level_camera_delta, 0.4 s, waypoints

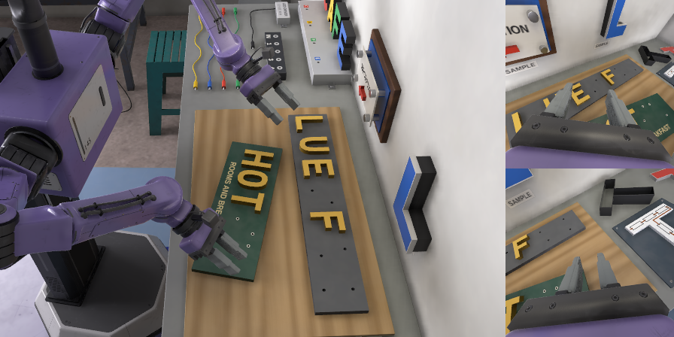R -29 929 587, 70 66 -28, -37 1 -93, 29. L 91 856 990, 69 49 -54, -63 2 -78, 62. Camera 1063, 1 73 68, 100 -1 0

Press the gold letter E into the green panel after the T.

R491484417499508500501 L527546483503461512500
